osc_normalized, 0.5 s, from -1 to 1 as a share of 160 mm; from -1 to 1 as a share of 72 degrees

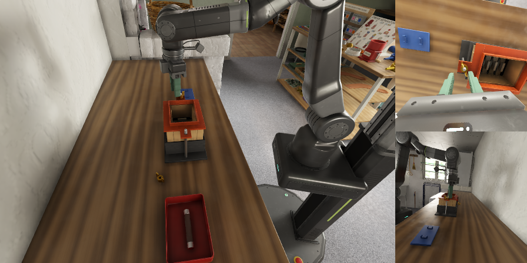R 610 7 138, -1 0 -100, -53 85 1, 34. Base. Camera 436 614 502, 11 -74 -67, -98 -17 3

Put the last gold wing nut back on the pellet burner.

[-0.084, 0.003, 0.009, 0.000, 0.000, 0.000, 0.39, 0.000, 0.000, 0.000]
